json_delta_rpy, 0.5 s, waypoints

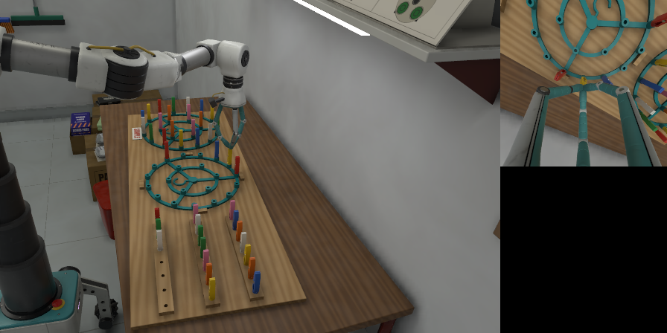R 694 17 102, 0 -2 -100, -5 100 -2, 0, tips 0 -7 199, 5 2 196, -6 2 197. Base. Camera 436 -1111 769, 24 81 -54, 97 -24 7

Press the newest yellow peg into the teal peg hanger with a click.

{"arm": {"position": {"x": -2.1, "y": -3.0, "z": 2.0}, "rotation": {"roll": 0.1, "pitch": 0.6, "yaw": -0.6}, "thumb": {"thumb_x": 0.0, "thumb_y": 0.9, "thumb_z": -0.6}, "index": {"index_x": 0.0, "index_y": 0.5, "index_z": -0.3}, "middle": {"middle_x": 1.0, "middle_y": 0.0, "middle_z": 0.9}}, "base": {"forward": 0.0, "left": 0.4, "turn_left": 0.0}}
